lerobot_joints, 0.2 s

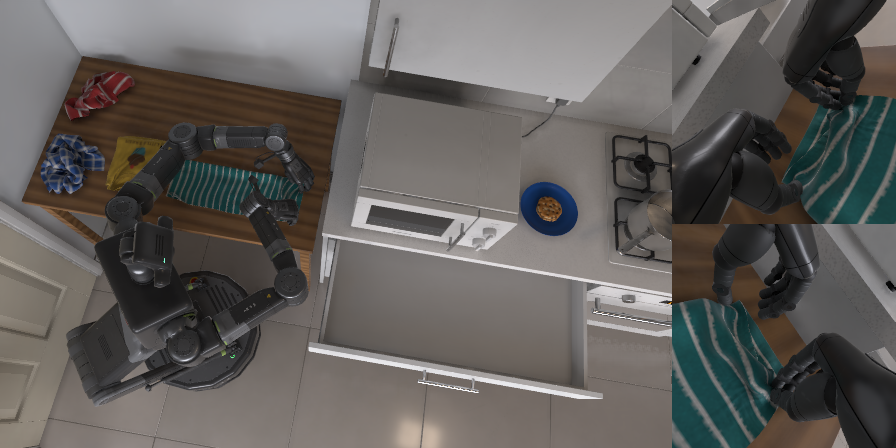R joints 99 2 -98 91 54 -91 104, 519 74 803, -1 0 -100, 97 -24 -1, 0, tips 17 41 124, 20 55 126, 5 51 126, -13 47 122, -28 50 110. L joints 85 36 -69 73 100 -70 -44, 602 150 824, 0 1 -100, -26 96 1, 34, tips 15 -22 124, 21 -71 125, 4 -72 125, -13 -72 121, -27 -74 109. Torso joints 178. Base. Camera 287 -507 2441, 21 27 -94, 86 -51 5
{"right_j1.pos": 99.0, "right_j2.pos": 2.4, "right_j3.pos": -97.7, "right_j4.pos": 90.9, "right_j5.pos": 53.7, "right_j6.pos": -90.9, "right_j7.pos": 104.4, "right_grip.pos": 0, "right_thumb_x.pos": 16.7, "right_thumb_y.pos": 40.7, "right_thumb_z.pos": 124.1, "right_index_x.pos": 20.2, "right_index_y.pos": 54.7, "right_index_z.pos": 126.4, "right_middle_x.pos": 4.8, "right_middle_y.pos": 50.9, "right_middle_z.pos": 125.9, "right_ring_x.pos": -12.7, "right_ring_y.pos": 47.4, "right_ring_z.pos": 121.7, "right_little_x.pos": -27.6, "right_little_y.pos": 49.6, "right_little_z.pos": 109.7, "left_j1.pos": 85.1, "left_j2.pos": 36.4, "left_j3.pos": -69.3, "left_j4.pos": 73.2, "left_j5.pos": 99.6, "left_j6.pos": -70.1, "left_j7.pos": -43.7, "left_grip.pos": 36, "left_thumb_x.pos": 14.9, "left_thumb_y.pos": -22.0, "left_thumb_z.pos": 124.3, "left_index_x.pos": 20.9, "left_index_y.pos": -71.0, "left_index_z.pos": 125.0, "left_middle_x.pos": 3.5, "left_middle_y.pos": -71.9, "left_middle_z.pos": 125.2, "left_ring_x.pos": -12.7, "left_ring_y.pos": -72.2, "left_ring_z.pos": 121.5, "left_little_x.pos": -27.2, "left_little_y.pos": -73.7, "left_little_z.pos": 109.1, "t1.pos": 178.4, "forward.pos": 0.0, "left.pos": 0.0, "turn_left.pos": 0.0}

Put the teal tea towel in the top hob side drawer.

{"right_j1.pos": 99.0, "right_j2.pos": 2.4, "right_j3.pos": -97.7, "right_j4.pos": 90.7, "right_j5.pos": 53.6, "right_j6.pos": -90.8, "right_j7.pos": 104.3, "right_grip.pos": 11, "right_thumb_x.pos": 15.3, "right_thumb_y.pos": 29.8, "right_thumb_z.pos": 124.0, "right_index_x.pos": 21.4, "right_index_y.pos": 65.8, "right_index_z.pos": 125.4, "right_middle_x.pos": 4.1, "right_middle_y.pos": 65.0, "right_middle_z.pos": 125.8, "right_ring_x.pos": -13.2, "right_ring_y.pos": 67.4, "right_ring_z.pos": 122.7, "right_little_x.pos": -28.7, "right_little_y.pos": 68.6, "right_little_z.pos": 110.3, "left_j1.pos": 84.7, "left_j2.pos": 36.3, "left_j3.pos": -69.3, "left_j4.pos": 73.2, "left_j5.pos": 99.5, "left_j6.pos": -69.8, "left_j7.pos": -43.9, "left_grip.pos": 36, "left_thumb_x.pos": 14.6, "left_thumb_y.pos": -21.8, "left_thumb_z.pos": 124.1, "left_index_x.pos": 21.3, "left_index_y.pos": -71.5, "left_index_z.pos": 125.5, "left_middle_x.pos": 3.4, "left_middle_y.pos": -72.1, "left_middle_z.pos": 125.2, "left_ring_x.pos": -12.6, "left_ring_y.pos": -72.3, "left_ring_z.pos": 121.4, "left_little_x.pos": -27.2, "left_little_y.pos": -73.4, "left_little_z.pos": 109.1, "t1.pos": 178.4, "forward.pos": 0.0, "left.pos": -0.1, "turn_left.pos": 0.0}
